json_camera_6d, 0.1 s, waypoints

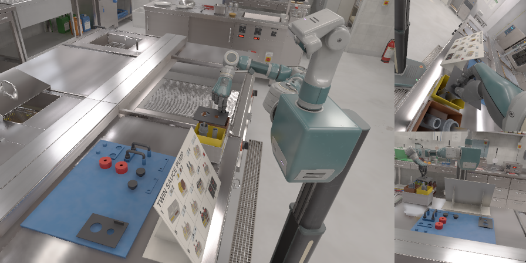R 113 -101 1304, -11 85 51, -28 47 -84, 0, tips 16 41 123, 24 53 125, 6 53 125, -10 43 56, -22 42 51. Base. Camera 892, 8 -82 -57
{"arm": {"position": [0.113, -0.101, 1.304], "rotation": [0.954, 0.236, -0.185, -0.278, 0.470, -0.838], "gripper": 0.000, "thumb": [0.016, 0.041, 0.123], "index": [0.024, 0.053, 0.125], "middle": [0.006, 0.053, 0.125], "ring": [-0.010, 0.043, 0.056], "little": [-0.022, 0.042, 0.051]}, "base": [0.000, 0.000, 0.000]}

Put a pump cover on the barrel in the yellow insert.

{"arm": {"position": [0.108, -0.070, 1.321], "rotation": [0.956, 0.246, -0.156, -0.261, 0.484, -0.835], "gripper": 0.000, "thumb": [0.025, 0.085, 0.092], "index": [0.017, 0.026, 0.109], "middle": [0.003, 0.027, 0.105], "ring": [-0.010, 0.043, 0.056], "little": [-0.022, 0.042, 0.051]}, "base": [0.000, -0.001, 0.001]}
